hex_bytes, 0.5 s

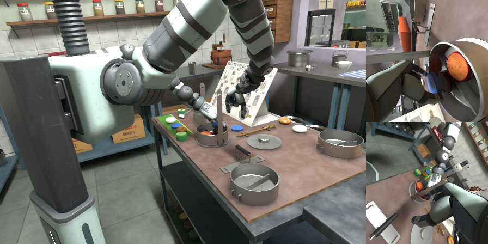R 160 291 771, 0 100 1, -52 -1 86, 38, tips 12 4 104, 13 73 105, 6 36 62, -8 34 55. L 122 405 948, 48 79 38, -63 1 78, 36, tips 14 -3 105, 13 -67 105, 5 -38 53, -8 -36 47. Base. Camera 1268, -3 37 93, 100 9 0

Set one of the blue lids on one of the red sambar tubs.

80080080080080080088180080080080080080080080080080080080085C7FE89180D7CE7F6BCE800800800800800800800800800800800800800800800
